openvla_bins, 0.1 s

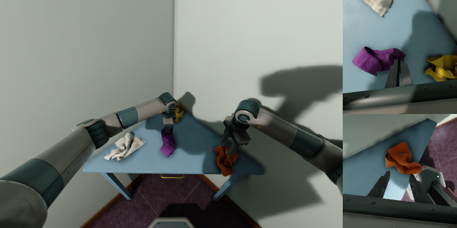R 275 162 727, 0 66 75, 21 74 -65, 58. L -24 96 892, -2 59 80, -14 -80 59, 5. Base. Head 0 49. Camera 1597, 0 -66 -75

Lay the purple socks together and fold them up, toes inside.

128 128 128 128 128 128 115 128 131 123 136 130 129 0 128 128 128 128 128
